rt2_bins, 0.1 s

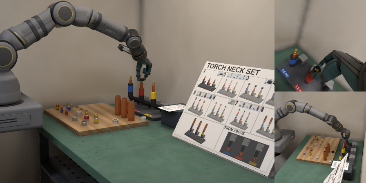R 681 99 162, -3 27 -96, 99 16 2, 12, tips 13 21 105, 13 54 105, 5 37 56. Base. Camera -169 -1265 396, 51 84 -18, 86 -52 1

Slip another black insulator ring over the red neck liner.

0 128 128 126 128 128 128 255 128 128 128 128 128 128 128 128 128 128 128 128
